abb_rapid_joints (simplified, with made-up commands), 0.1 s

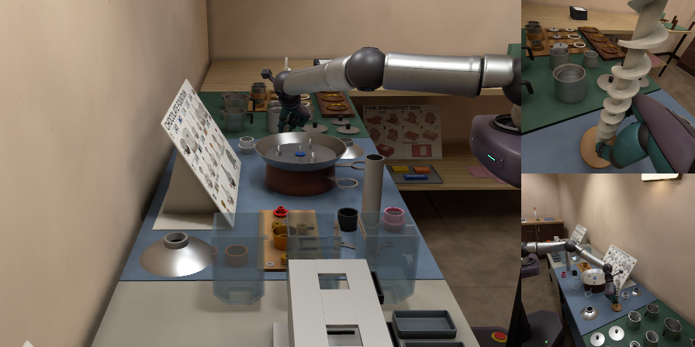R joints 15 89 -65 46 28 48 108, 567 -532 69, 31 -31 -90, -71 -70 0, 20, tips 15 27 124, 24 61 126, 6 62 126, -10 41 57, -22 41 51. Torso joints 689. Base. Camera 658 1208 642, 0 -92 -39, -100 1 -1
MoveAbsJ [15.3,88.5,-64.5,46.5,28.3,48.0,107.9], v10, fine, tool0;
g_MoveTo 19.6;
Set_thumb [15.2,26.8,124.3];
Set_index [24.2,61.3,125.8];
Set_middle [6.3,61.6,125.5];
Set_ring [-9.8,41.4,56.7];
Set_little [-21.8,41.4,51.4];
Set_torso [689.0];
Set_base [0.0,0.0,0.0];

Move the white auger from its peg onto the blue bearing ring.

MoveAbsJ [7.3,82.3,-65.6,57.8,28.7,47.6,104.9], v500, fine, tool0;
g_MoveTo 4.6;
Set_thumb [16.3,38.7,121.7];
Set_index [23.0,55.0,124.0];
Set_middle [6.4,56.5,123.7];
Set_ring [-9.8,41.8,55.8];
Set_little [-21.4,41.3,51.4];
Set_base [-0.1,-0.2,0.0];
